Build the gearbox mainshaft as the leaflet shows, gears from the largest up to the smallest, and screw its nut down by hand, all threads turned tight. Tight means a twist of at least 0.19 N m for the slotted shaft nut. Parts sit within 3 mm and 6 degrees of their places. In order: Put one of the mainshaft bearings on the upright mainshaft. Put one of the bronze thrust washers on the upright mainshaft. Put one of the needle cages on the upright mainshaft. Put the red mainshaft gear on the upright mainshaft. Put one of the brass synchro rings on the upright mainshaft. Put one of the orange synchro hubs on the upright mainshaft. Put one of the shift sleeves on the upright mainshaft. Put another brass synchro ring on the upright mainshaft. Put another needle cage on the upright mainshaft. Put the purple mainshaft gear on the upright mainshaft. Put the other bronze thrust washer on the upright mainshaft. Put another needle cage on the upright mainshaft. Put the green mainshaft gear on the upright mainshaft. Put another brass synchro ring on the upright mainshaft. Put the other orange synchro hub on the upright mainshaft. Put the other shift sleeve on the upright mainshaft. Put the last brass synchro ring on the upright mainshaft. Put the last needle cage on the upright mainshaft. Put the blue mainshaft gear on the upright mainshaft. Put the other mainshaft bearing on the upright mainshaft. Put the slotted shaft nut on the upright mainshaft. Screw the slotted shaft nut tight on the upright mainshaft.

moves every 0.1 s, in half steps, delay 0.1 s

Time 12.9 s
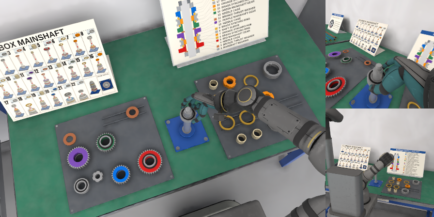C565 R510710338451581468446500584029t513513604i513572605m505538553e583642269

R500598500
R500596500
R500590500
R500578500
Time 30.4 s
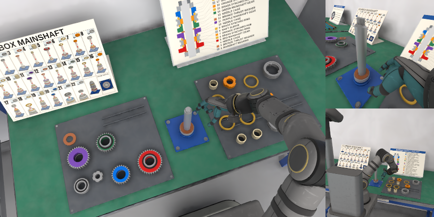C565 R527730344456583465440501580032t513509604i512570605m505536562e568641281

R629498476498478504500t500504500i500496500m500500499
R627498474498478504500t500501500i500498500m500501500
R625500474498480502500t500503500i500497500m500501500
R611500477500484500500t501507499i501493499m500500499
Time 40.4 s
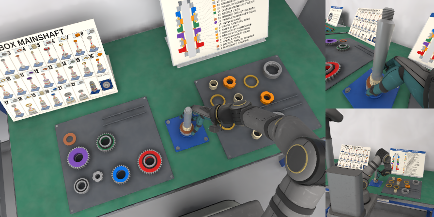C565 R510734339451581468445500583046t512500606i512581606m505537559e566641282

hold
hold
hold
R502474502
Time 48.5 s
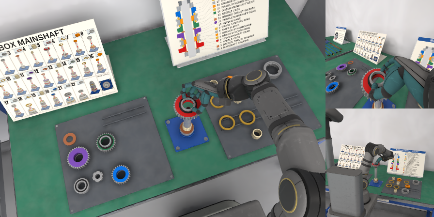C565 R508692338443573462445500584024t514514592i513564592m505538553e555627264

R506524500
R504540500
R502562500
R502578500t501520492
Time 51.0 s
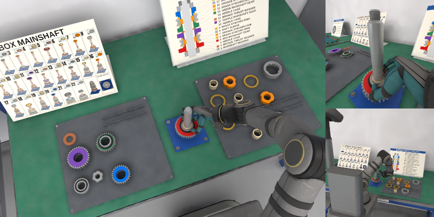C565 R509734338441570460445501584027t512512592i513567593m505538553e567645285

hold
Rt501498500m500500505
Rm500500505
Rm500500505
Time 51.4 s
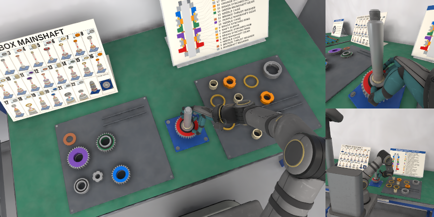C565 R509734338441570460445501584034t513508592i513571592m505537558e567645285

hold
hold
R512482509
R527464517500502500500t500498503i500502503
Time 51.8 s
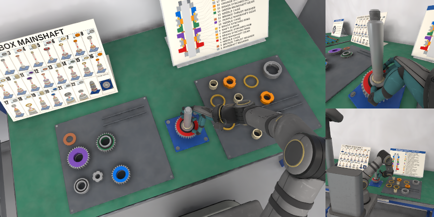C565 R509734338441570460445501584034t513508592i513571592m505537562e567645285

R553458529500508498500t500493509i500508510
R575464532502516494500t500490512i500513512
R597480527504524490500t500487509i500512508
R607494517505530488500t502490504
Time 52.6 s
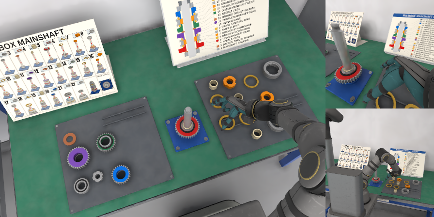C565 R539728345440578480470502596057t513492604i513586604m505537562e571638276

R598514501504526490500
R582512500502516492500
R550508500
hold
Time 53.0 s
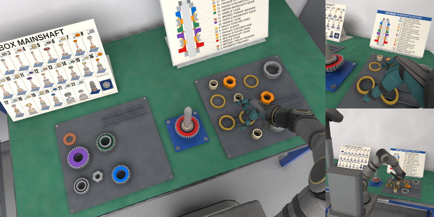C565 R557731345442581491485500599057t513492604i513586604m505537562e574638272

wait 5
R498498502
hold
hold
hold
hold
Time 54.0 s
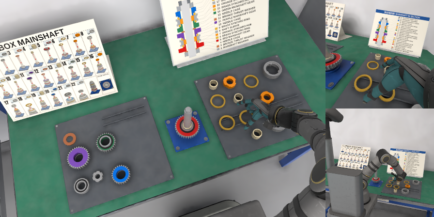C565 R558731345443582491485500599057t513492604i513587604m505537562e575638272

Ri500501500
Rt500499500
Rt500498499i500502499
Rt500497499
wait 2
Ri500501500
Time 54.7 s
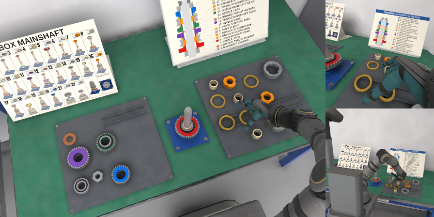C565 R558731345443582492485500599060t513490603i513588604m505537562e575638272

hold
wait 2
R488516499t500509502i500490502
R476532499
R464546498t500508501
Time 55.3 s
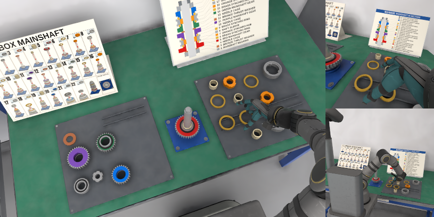C565 R557732345443582492485500599055t513493604i513584605m505537562e575638272

R460552498t500501500i500498500e521526515
R462550498t500504501i500495501m500500499
R468542498t500501500i500499500m500499500
R476532497t500502500i500498500
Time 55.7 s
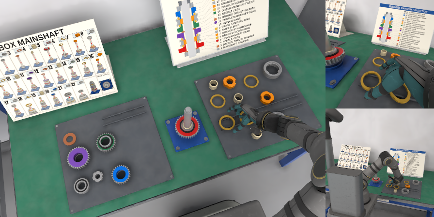C565 R550741345443582491485500599046t513498605i513578606m505537562e579643275

R482522497t500505500i500495500m500500499
Rt500509501i500490501m500500497
Rt500498500i500501500m500500501
Rt500497499i500506499
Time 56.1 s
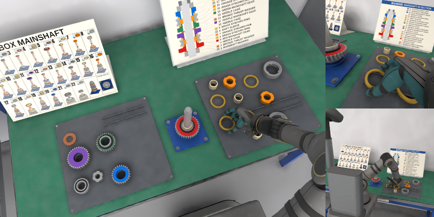C565 R547745344443582491485500599038t513504606i513572606m505536560e580646277

R500500502t500496499i500504499m500500502
Rt500503500i500497500m500500499
Rt500509500i500490500m500500497
R500500500t500503500i500497500m500501500
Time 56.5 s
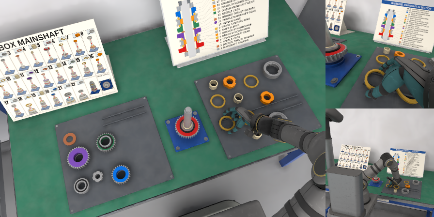C565 R547745345443582491485500599043t513501605i513576605m505536562e580646277

Rt500502499i500497499m500500501
Rt500499500i500498500
Rt500505500i500493500m500500499
Rt500509500i500491500m500500497
Rt501510500i501492500
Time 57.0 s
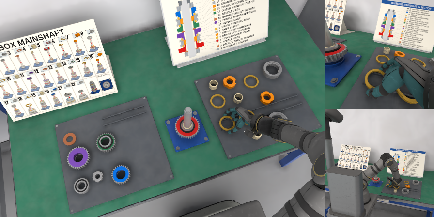C565 R547745345443582491485500599037t513504605i513571605m505537561e580646277

Rt501512499i501489499m500500497
Rm500500497
hold
Rt500512500m500500497
hold
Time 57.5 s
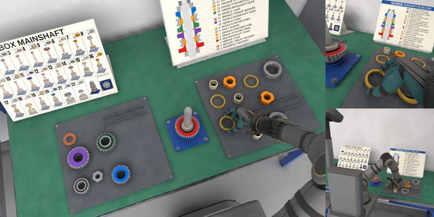C565 R547745345443582491485500599036t513505604i513570605m505537557e580646277

R500496500
R498482500m500500498
R498466500
R492446500
R488430499500496500500m500501499
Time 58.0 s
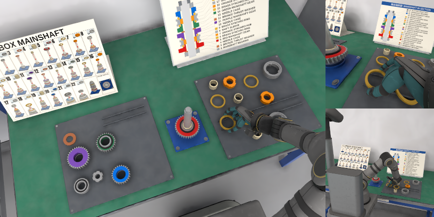C565 R547744344443582492485500599036t513505604i513570605m505537554e579644276

R478410499500490500500
R470394499500482500500
R462384498500476500500
R460380496498474502500
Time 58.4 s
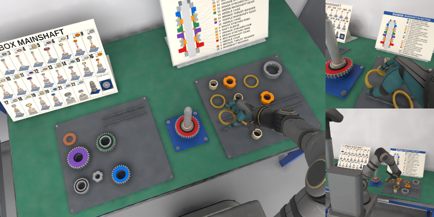C565 R544730344443582490482500598036t513505604i513570605m505537553e571635270

R458380496498472502500
R454382496498470500500
R438394495500470500500
R420412492500472500500
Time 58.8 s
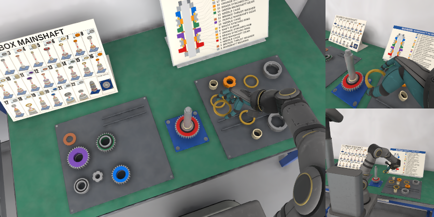C565 R536706343446582479464500593036t512505605i513570605m505538553e561628264

R400448489500474502500
R393480487500478502500
R403502487500484502500
R424508490
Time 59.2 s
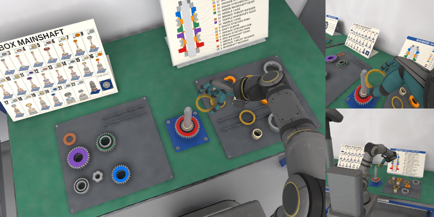C565 R520694341451582470449500586036t512505605i513570605m505538553e556626262

R454506494500496500500
hold
hold
hold
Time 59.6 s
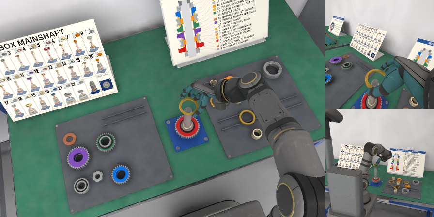C565 R509695339452582468445500584036t512505605i513570605m505538553e554626263

hold
Rt502511500
R502500502
hold
hold
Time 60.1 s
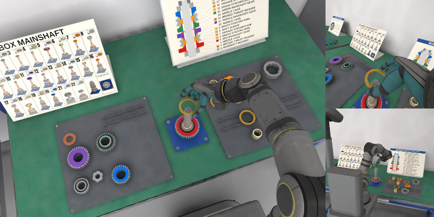C565 R509696339452582468445500584037t513505605i513570605m505538553e554626263

hold
R502516498
R502534498
R502556498
R502570500
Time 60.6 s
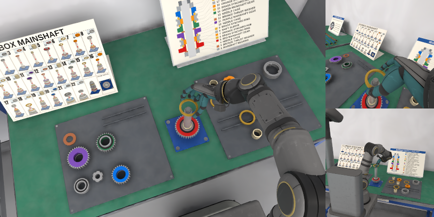C565 R510697339452582468445500584037t514505605i513570605m505538553e554627264

R500582500
R500588500
R500592500t500512500
R500592500
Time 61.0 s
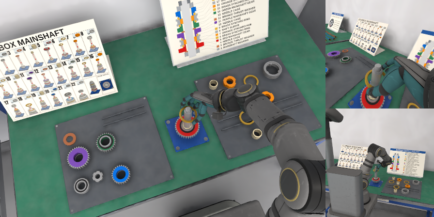C565 R510712339452581468445500584037t514505605i513570605m505538553e558631270

R500584500
R500572500
R502554500
R502538500
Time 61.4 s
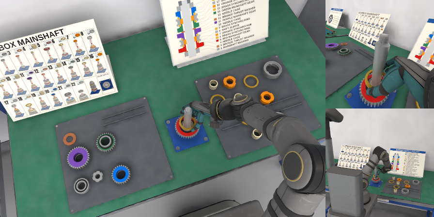C565 R510728339452581468445500584036t513505605i513570605m505538553e563637279

R502520500
R500508500
hold
hold
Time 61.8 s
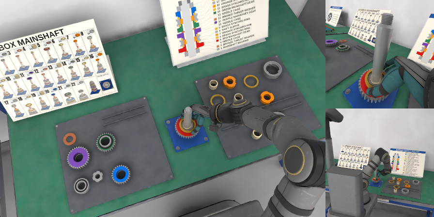C565 R510733339452582468445500584036t514505605i513570605m505538553e565640281

R500500500
hold
hold
Rt499511499
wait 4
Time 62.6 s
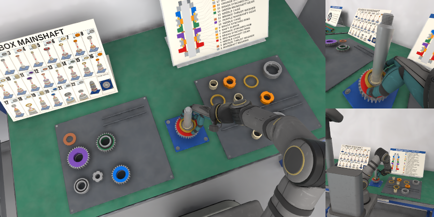C565 R510733339452582468445500584036t513505604i513570605m505538553e565640281

Rt499508500i500492500
Rt500502500i500498500
Rt500499500i500501500
Rt500498500i500501500
Rt500498500i500502500
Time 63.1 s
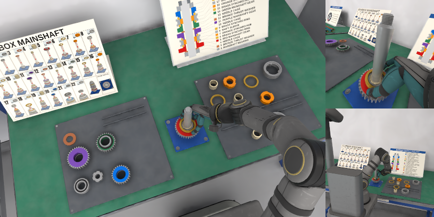C565 R510733339452582468445500584038t513504604i513572605m505538553e565640281

Rt500498500i500502500
Rt500494500i500508500m500500502
Rt500496500i500509500m500499505
Ri500509499m500500505
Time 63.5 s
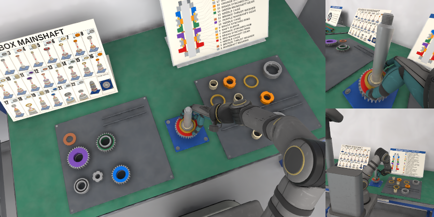C565 R510733339452582468445500584042t513501604i513574605m505538553e565640281

Ri500502500m500500505
Ri500499500m500500505
hold
hold
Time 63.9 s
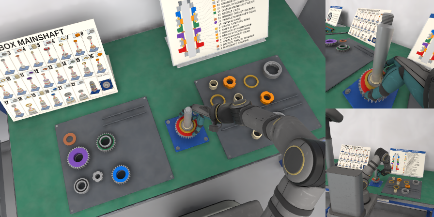C565 R510733339452582468445500584048t513498604i513581605m505537561e565640281

R512482509
R525466517t500504500i500497500
R548458534500504500500t500504501
R566464549500508500500t500509501i500492501m500500499
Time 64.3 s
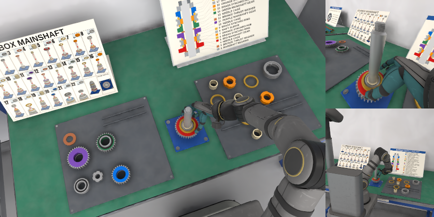C565 R513729341452582468445500584045t513500604i513579605m505537562e564639280

R581478566500512502500t500502500i500498500m500500501
R586494576500514502500t500505500i500495500m500500499
R588504582500518500500t500498499i500502499m500500501
R586510584500520500500
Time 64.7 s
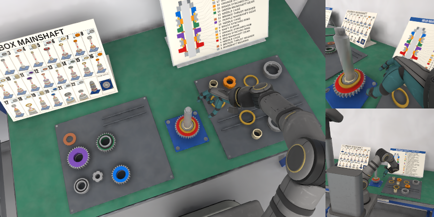C565 R527726353449581472452500588038t513505605i513574606m505537562e566641281

R586512586500522500500
R584514586500522500500
R584514586500522500500
R584514584502520498500
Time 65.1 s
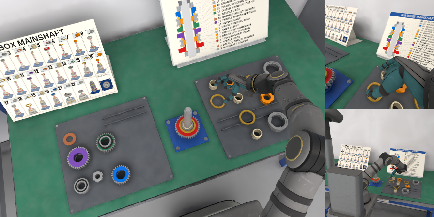C565 R543728369446581478464501593041t513503604i513576605m505537563e570650288

R584514584502520498500
R582514584502518500500
R570512574500514500500
R557510559
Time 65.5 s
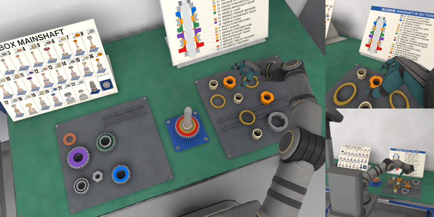C565 R558730384444581485474501597041t513503604i513576605m505537563e572664295

R532506536
R513504517502502500500
hold
hold
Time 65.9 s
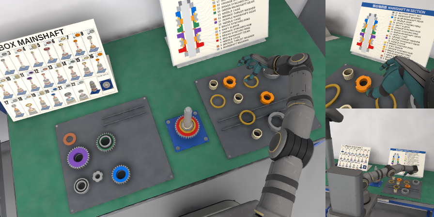C565 R564732390444581486477501597041t513503604i513576605m505537563e572680300

hold
R490514496500510500500
R480528491500518500500
R469542484500526500500
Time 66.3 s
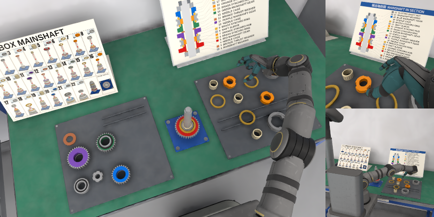C565 R563732390443581487478500598041t513503604i513576605m505537563e572678299

R467548484500526500500
R467548486500520498500
R470540491
R478530495
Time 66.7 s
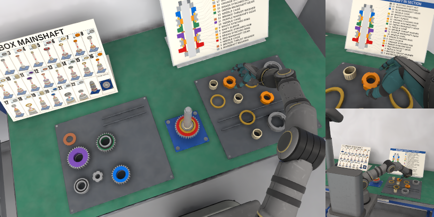C565 R557742388442581497494500600041t513503604i513576605m505537563e573668296

R484522499500500500500
R490512500
hold
hold
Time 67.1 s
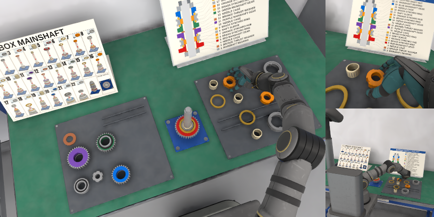C565 R554745387442582497494500600041t513503604i513576605m505537563e573669297

Rt500505500i500495500
Rt500507500i500493500
Ri500493500
R500500500t500505500i500494500
Rt500504500i500494500
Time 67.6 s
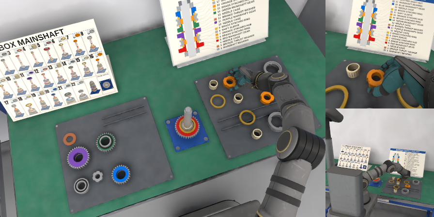C565 R554745387442582497494500600033t513508604i513570605m505537563e573669297

Rt500504500i500500501
Ri500496500
Rt500509499i500489499m500500498
Rt500515499i501482498m500500497
Rt500516498
Rt501518498i502482497m500500497
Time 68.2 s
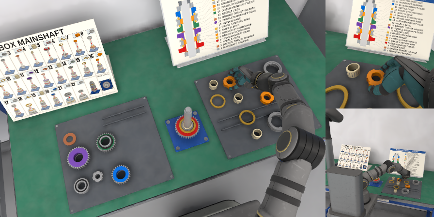C565 R554745387442581497494500600029t513511604i512568605m505537560e573669297

Rm500500497
hold
Rm500500497
hold
hold
Rm500500498
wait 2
R498500498m500501498
hold
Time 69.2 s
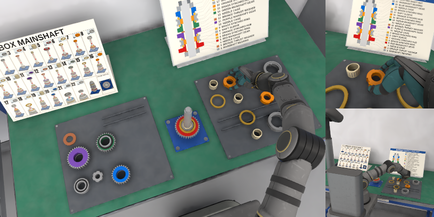C565 R554745387442581497494500600029t513511605i513567605m505537554e573669297

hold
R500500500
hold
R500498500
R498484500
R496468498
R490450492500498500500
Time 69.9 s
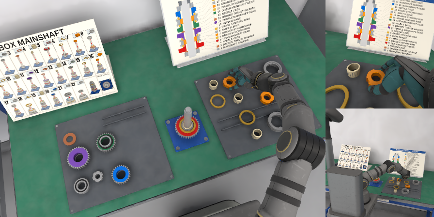C565 R554745387442582497494500600029t513511605i513567605m505538553e573668297

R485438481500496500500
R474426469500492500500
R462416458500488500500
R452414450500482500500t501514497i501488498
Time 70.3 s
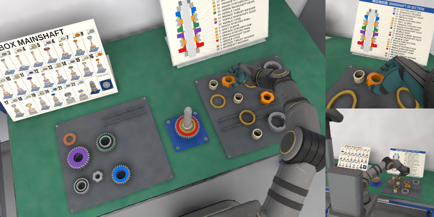C565 R551735384442582496492500600015t513519604i514557604m505538553e572659293

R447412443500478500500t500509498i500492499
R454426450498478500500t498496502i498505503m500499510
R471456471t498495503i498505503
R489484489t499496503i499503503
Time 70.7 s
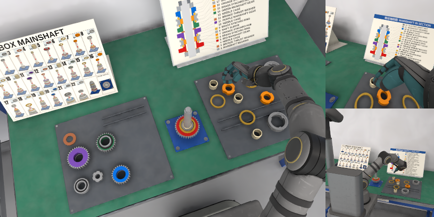C565 R543719375443582489481500598000t514532602i514547603m505537554e568646286

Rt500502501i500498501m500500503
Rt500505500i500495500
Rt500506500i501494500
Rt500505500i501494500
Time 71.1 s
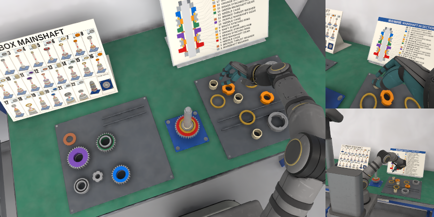C565 R541717373444582487478501598002t513529604i513550606m505537562e568645285

Rt500504500i501494499
R510506500500506500500t500493500i499507499
R526516503500516500500t500487500i499515500
R538524506500528500500t500482500i499520500
